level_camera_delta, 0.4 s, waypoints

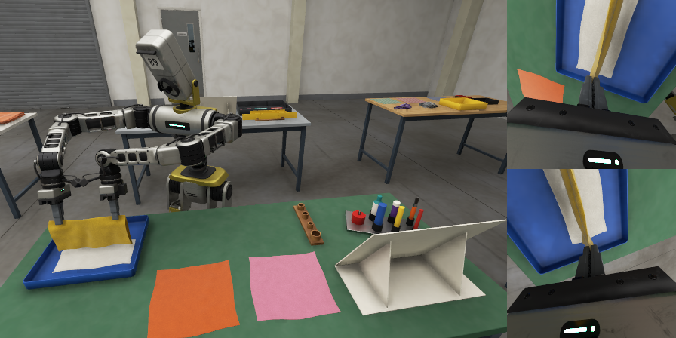R -665 591 775, 5 96 -29, 16 -30 -94, 2. L -484 591 805, 5 95 -29, -16 30 94, 2. Base. Camera 738, 0 44 90, 100 -1 0

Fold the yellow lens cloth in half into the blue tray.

R497524516500500500498 L497523516500500500498 B500500500
